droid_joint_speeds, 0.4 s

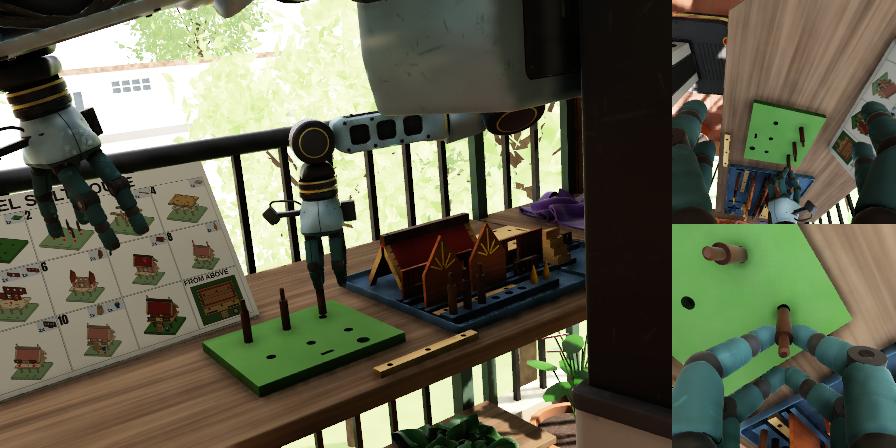R joints 45 24 -68 86 50 -88 102, 454 -88 79, -1 -1 -100, 69 -73 0, 7, tips 19 -12 130, 19 12 131, -19 6 128, -19 -5 128. L joints 46 71 -47 115 88 -87 -137, 423 277 258, 2 -21 -98, 100 7 0, 112, tips 19 66 131, 19 -66 131, -19 -66 131, -19 66 131. Torso joints 800. Base. Camera -298 556 398, 73 -65 -23, -68 -73 -11

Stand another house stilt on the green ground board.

[-0.02, -0.02, -0.02, -0.06, -0.03, 0.06, -0.02, 1.00, 0.000, 0.000, 0.000, 0.000, 0.000, 0.000, 0.000, 0.000, 0.000, 0.000, 0.000, 0.000, 0.00, 0.00, 0.00, 0.00, 0.00, 0.00, 0.00, 0.01, 0.000, 0.000, 0.000, 0.000, 0.000, 0.000, 0.000, 0.000, 0.000, 0.000, 0.000, 0.000, 0.000, 0.000, 0.000, 0.000]
